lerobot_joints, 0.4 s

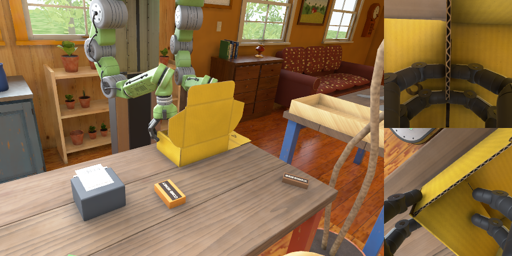R joints -15 -28 48 96 125 145 83, 387 -102 57, 6 7 -100, 57 82 9, 60, tips 18 -38 138, 18 37 139, -18 38 138, -18 -38 138. L joints -16 -34 51 86 26 -101 137, 445 115 6, 34 0 -94, 1 -100 0, 0, tips 19 6 127, 18 -9 128, -18 -5 129, -18 5 129. Torso joints 694. Base. Camera 1185 -612 538, -71 57 -41, 60 80 7
{"right_j1.pos": -14.8, "right_j2.pos": -27.6, "right_j3.pos": 47.8, "right_j4.pos": 95.6, "right_j5.pos": 125.2, "right_j6.pos": 145.5, "right_j7.pos": 82.6, "right_grip.pos": 47, "right_thumb_x.pos": 18.4, "right_thumb_y.pos": -38.1, "right_thumb_z.pos": 138.5, "right_index_x.pos": 18.4, "right_index_y.pos": 37.4, "right_index_z.pos": 138.8, "right_middle_x.pos": -18.4, "right_middle_y.pos": 38.5, "right_middle_z.pos": 137.5, "right_ring_x.pos": -18.4, "right_ring_y.pos": -37.7, "right_ring_z.pos": 137.9, "left_j1.pos": -16.1, "left_j2.pos": -34.3, "left_j3.pos": 51.0, "left_j4.pos": 85.9, "left_j5.pos": 25.8, "left_j6.pos": -100.7, "left_j7.pos": 137.4, "left_grip.pos": 0, "left_thumb_x.pos": 18.9, "left_thumb_y.pos": 6.1, "left_thumb_z.pos": 127.5, "left_index_x.pos": 18.4, "left_index_y.pos": -8.9, "left_index_z.pos": 127.9, "left_middle_x.pos": -18.4, "left_middle_y.pos": -5.2, "left_middle_z.pos": 128.6, "left_ring_x.pos": -18.4, "left_ring_y.pos": 4.9, "left_ring_z.pos": 128.8, "t1.pos": 693.9, "forward.pos": 0.0, "left.pos": 0.0, "turn_left.pos": 0.0}

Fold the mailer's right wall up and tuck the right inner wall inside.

{"right_j1.pos": -15.9, "right_j2.pos": -28.3, "right_j3.pos": 51.0, "right_j4.pos": 89.0, "right_j5.pos": 121.4, "right_j6.pos": 145.8, "right_j7.pos": 69.0, "right_grip.pos": 47, "right_thumb_x.pos": 18.4, "right_thumb_y.pos": -37.1, "right_thumb_z.pos": 137.4, "right_index_x.pos": 18.4, "right_index_y.pos": 37.5, "right_index_z.pos": 137.8, "right_middle_x.pos": -18.4, "right_middle_y.pos": 38.0, "right_middle_z.pos": 138.2, "right_ring_x.pos": -18.4, "right_ring_y.pos": -37.6, "right_ring_z.pos": 138.0, "left_j1.pos": -15.9, "left_j2.pos": -33.1, "left_j3.pos": 49.0, "left_j4.pos": 83.6, "left_j5.pos": 25.4, "left_j6.pos": -99.0, "left_j7.pos": 136.7, "left_grip.pos": 0, "left_thumb_x.pos": 18.7, "left_thumb_y.pos": -11.1, "left_thumb_z.pos": 115.6, "left_index_x.pos": 18.4, "left_index_y.pos": 20.1, "left_index_z.pos": 107.5, "left_middle_x.pos": -18.4, "left_middle_y.pos": 20.3, "left_middle_z.pos": 108.2, "left_ring_x.pos": -18.4, "left_ring_y.pos": -21.1, "left_ring_z.pos": 106.8, "t1.pos": 692.3, "forward.pos": 0.0, "left.pos": 0.0, "turn_left.pos": 0.0}
